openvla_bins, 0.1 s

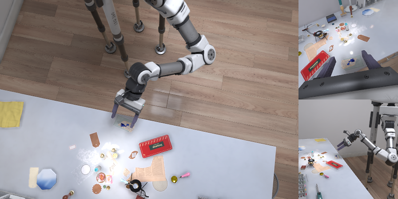R -110 86 800, -35 81 47, -90 -44 10, 80. Camera 893, -1 -18 -98

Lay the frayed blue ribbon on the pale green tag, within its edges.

129 126 125 128 128 128 185
